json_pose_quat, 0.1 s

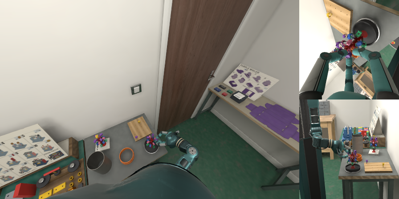R 392 68 154, -3 77 -64, -83 -37 -41, 16, tips 0 -14 152, 17 10 152, -13 8 153. Base. Head 20 47. Camera 105 27 880, 64 23 -73, 34 -94 0
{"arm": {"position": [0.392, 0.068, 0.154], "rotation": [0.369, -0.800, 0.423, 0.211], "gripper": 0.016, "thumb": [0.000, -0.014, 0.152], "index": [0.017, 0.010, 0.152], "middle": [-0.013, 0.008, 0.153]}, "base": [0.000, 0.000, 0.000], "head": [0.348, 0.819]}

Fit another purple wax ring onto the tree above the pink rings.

{"arm": {"position": [0.392, 0.069, 0.154], "rotation": [0.368, -0.801, 0.423, 0.210], "gripper": 0.001, "thumb": [0.000, -0.010, 0.151], "middle": [-0.009, 0.005, 0.151]}, "head": [0.350, 0.820]}
